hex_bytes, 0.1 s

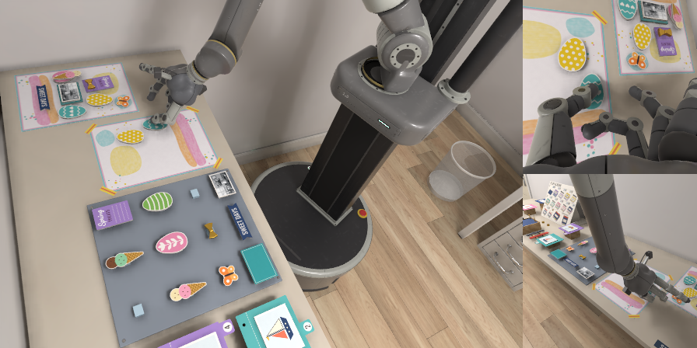R -171 774 760, -62 79 -2, -28 -20 94, 54, tips 0 -32 175, 30 127 155, 0 45 178, -30 -25 119. Camera 1631, 14 80 59, 98 -18 0

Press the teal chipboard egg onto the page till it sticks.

8078027F7800800800A508007FB80E800800800800800800800800800
